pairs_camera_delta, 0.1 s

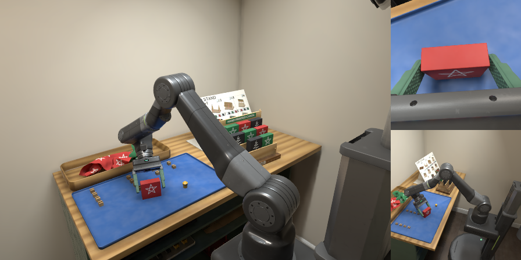R -178 229 1005, 24 90 -37, -95 13 -29, 92. Base. Camera 618, -2 -93 -36

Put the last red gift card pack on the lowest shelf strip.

position x=-1 y=-13 z=-6 rotation rx=+0.1 ry=+0.0 rz=+0.0 | base forward=+0 left=+0 turn_left=+0.0
